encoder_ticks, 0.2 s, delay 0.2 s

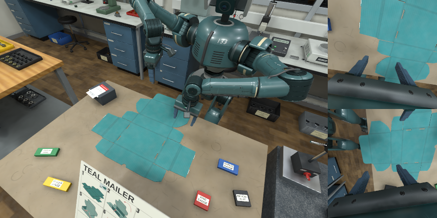R joints 127 25 -112 96 -55 85 -55, 429 -85 286, -4 -1 -100, 89 46 -4, 77. L joints 108 36 -112 105 -78 72 81, 448 130 147, 2 -7 -100, 29 -95 7, 77. Torso joints 436. Base. Camera 857 372 719, -50 -46 -74, -70 72 3
3493,2330,776,3140,1419,3011,1426,77,3279,2462,772,3243,1161,2865,2972,77,436,0,0,2048

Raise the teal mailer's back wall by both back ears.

3430,2354,634,3077,1395,2891,1780,66,3251,2451,757,3238,1135,2838,2982,65,436,0,0,2048
